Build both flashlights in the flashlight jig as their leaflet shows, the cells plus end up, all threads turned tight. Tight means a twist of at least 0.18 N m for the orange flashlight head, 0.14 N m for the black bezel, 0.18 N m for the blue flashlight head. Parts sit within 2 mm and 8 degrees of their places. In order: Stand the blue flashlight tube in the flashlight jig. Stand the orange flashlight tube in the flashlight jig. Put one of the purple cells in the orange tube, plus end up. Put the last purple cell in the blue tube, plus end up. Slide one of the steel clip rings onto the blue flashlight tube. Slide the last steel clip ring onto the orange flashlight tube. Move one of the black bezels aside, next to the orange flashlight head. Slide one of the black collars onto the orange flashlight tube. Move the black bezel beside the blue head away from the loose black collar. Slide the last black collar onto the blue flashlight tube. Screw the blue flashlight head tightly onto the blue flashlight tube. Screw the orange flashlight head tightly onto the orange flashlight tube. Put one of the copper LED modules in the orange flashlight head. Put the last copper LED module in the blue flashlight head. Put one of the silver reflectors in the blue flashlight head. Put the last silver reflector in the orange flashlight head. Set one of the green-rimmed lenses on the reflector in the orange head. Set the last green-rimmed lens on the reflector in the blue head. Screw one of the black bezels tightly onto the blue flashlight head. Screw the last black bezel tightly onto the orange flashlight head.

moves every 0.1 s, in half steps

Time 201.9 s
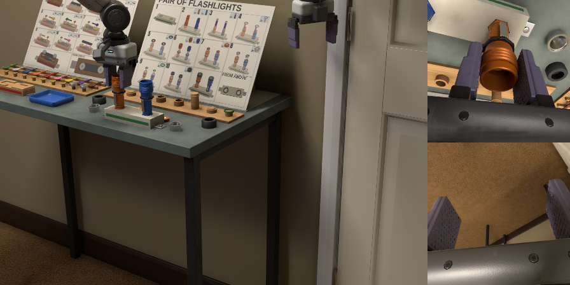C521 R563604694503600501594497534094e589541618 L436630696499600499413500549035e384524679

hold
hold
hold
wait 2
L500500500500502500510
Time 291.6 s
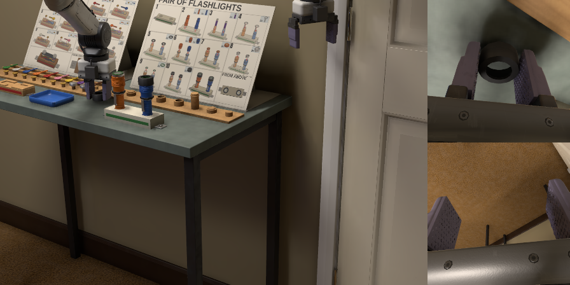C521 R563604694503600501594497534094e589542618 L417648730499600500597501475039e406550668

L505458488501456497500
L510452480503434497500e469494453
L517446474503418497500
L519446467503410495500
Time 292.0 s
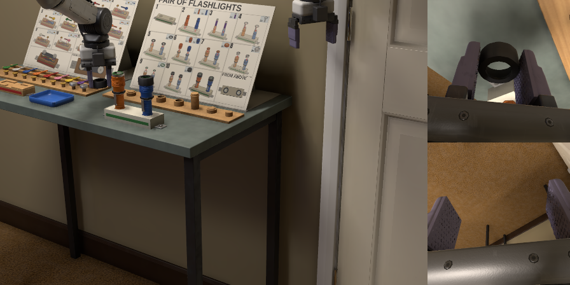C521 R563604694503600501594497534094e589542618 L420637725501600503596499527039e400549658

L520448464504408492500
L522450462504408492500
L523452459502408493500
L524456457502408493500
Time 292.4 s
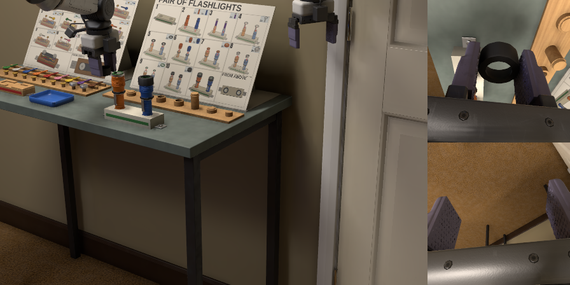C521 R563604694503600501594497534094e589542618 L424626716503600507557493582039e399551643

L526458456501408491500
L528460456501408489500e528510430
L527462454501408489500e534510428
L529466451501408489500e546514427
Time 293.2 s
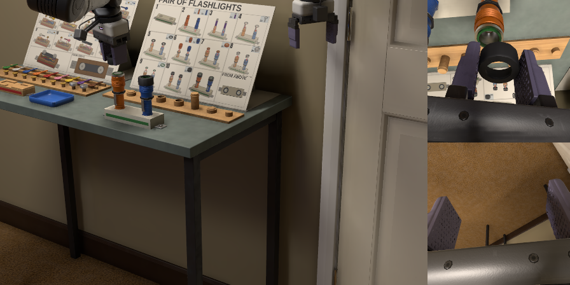C521 R563604694503600501594497534094e589542618 L435614697506599514429495570039e420556612

L512518484498420488500e600520471
L506516494499440490500e602520485
L503512497500462494500e585516496
L500506500499482498500e548508500
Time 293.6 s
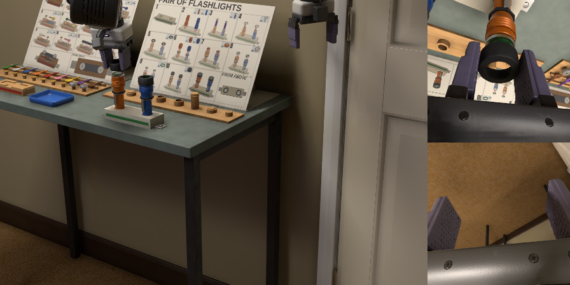C521 R563604694503600501594497534094e589542618 L436618696507598516407501537039e440560608

L500502500500494500500
hold
hold
L500500500
L498504501
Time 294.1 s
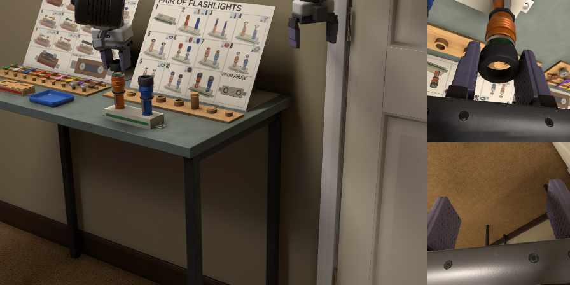C521 R563604694503600501594497534094e589541618 L436618696507598516407501537039e442560608

L498508501
L500510500
L500510500
L500510500
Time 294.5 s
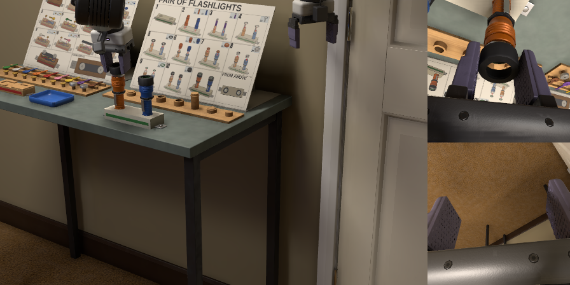C521 R563604694503600501594497534094e589541618 L436620696507598516407501537039e442560608

L500508500
L501504502
L501502504498500501500
L501504504487500504500
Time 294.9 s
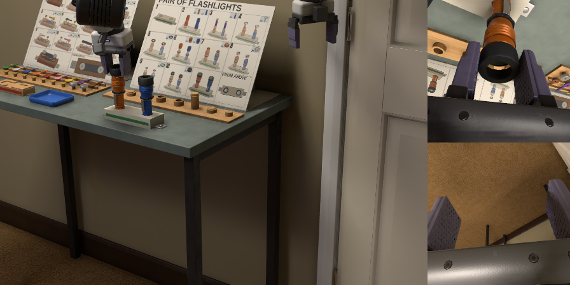C521 R563604694503600501594497534094e589541618 L436621696506599514407501537039e442561609

L501506504476500510500e519516540
L501504504470500511500e532518549
L502504499470500511500
L500504500474500510500
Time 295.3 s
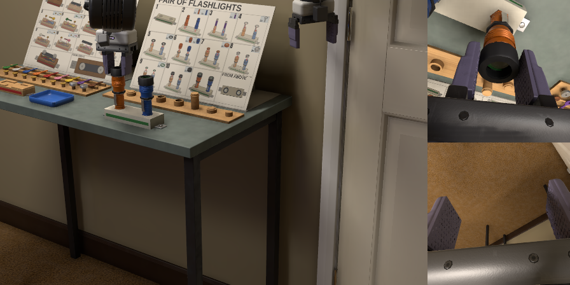C521 R563604694503600501594497534094e589541618 L436622696498600493407501536039e447564618

L500504500482500508500
L499502498490500503500
L498502494
L499502496506500498500
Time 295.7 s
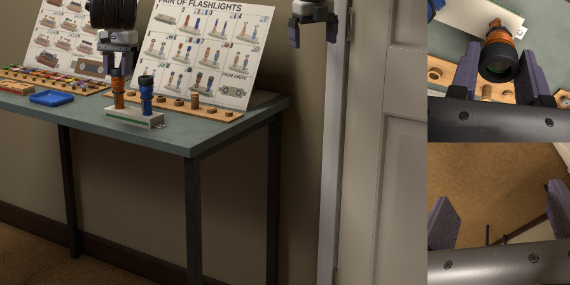C521 R563604694503600501594497534094e589541618 L436623696496599487407501536039e447565622

L500504500513500496500
L500504500517500493500
L500502500517500493500
L500504500511500496500
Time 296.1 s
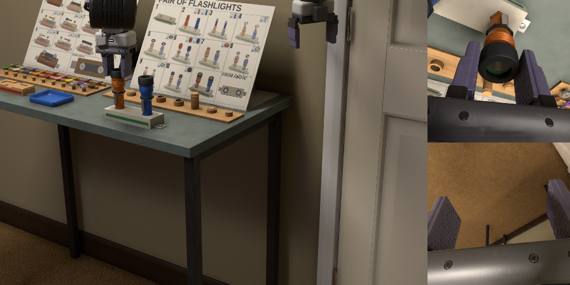C521 R563604694503600501594497534094e589541618 L436623696501600499407501537039e447564617

L500506500
hold
hold
hold
L500502500500546500500
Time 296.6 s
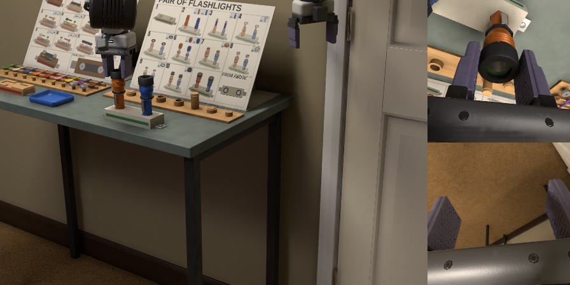C521 R563604694503600501594497534094e589541618 L436624696501600500408501540039e447564617

L502502499500592500500e413490496
L499502498500608500500
L499502498499610498500
L502502499499610498500e405476517
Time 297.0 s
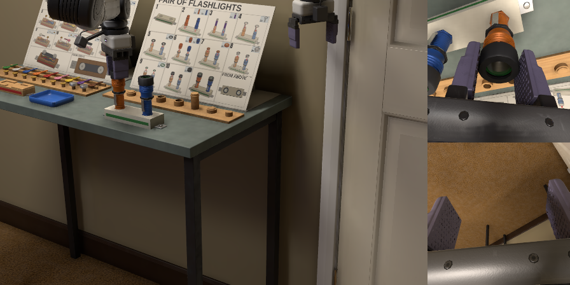C521 R563604694503600501594497534094e589542618 L436624696500600499465501594039e428561617

L501502497500610500500
L499502498500610500500
L499502498499610498500
L499502498497610499500
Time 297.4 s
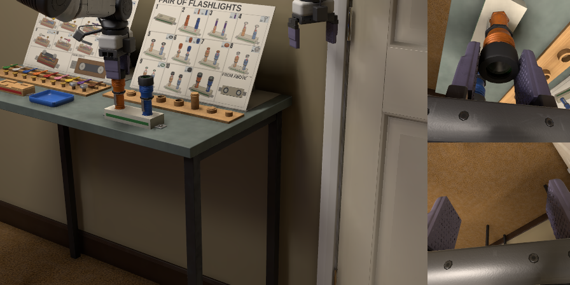C521 R563604694503600501594497534094e589542618 L436624696500600500546501589039e410555622

L499502498500610500500e434470537
L499502498500610500500
L499502498500610500500
L500502500498608501500
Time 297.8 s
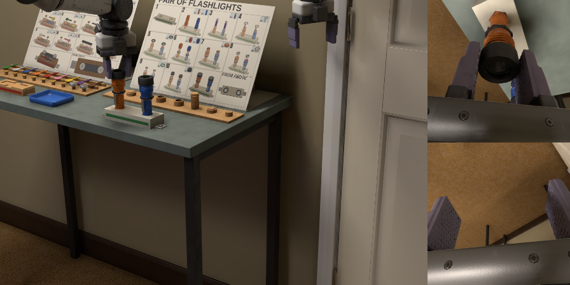C521 R563604694503600501594497534094e589542618 L436624696499600500597501526039e398549630

L500502500498610501500
L498502501500610500500
L497502499500608500500
L500502500500608500500
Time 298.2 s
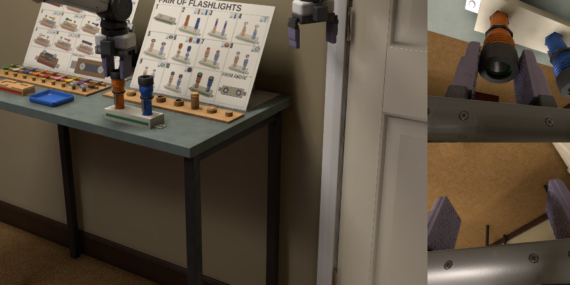C521 R563604694503600501594497534094e589542618 L436624696500600501585501447039e390543638

L500504500500610500500
L500504500500610500500
L500504500500610500500e478476543
L500504500500610500500
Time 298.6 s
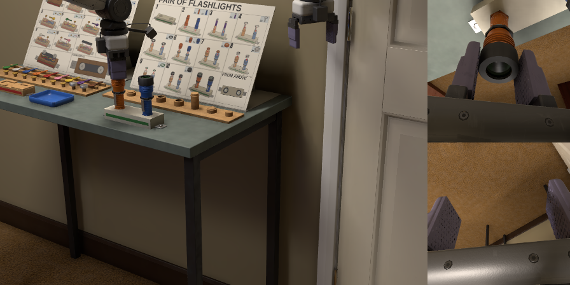C521 R563604694503600501594497534094e589542618 L436624696500600501518501402039e385538646

L501504502500610500500
L500504500501608502500
L500504500501610502500
L501504502500610500500
